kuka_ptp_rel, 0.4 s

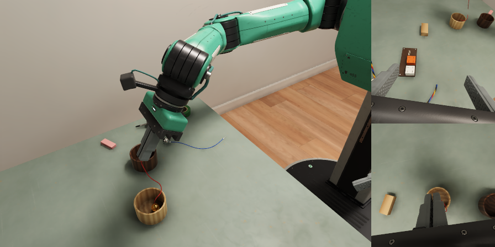R joints 86 16 -71 60 -126 81 48, 855 -123 210, 53 -5 -84, -11 -99 0, 2. L joints 37 49 -21 122 -116 72 6, 607 231 202, 63 -51 -59, -63 -77 -1, 110. Torso joints 564. Camera 995 279 618, -41 -66 -63, -83 56 -5

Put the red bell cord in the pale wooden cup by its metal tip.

R: PTP_REL {A1 -4.14, A2 0.07, A3 -1.62, A4 -0.50, A5 -2.14, A6 -4.48, A7 1.20}
R: GRIP(0.2)
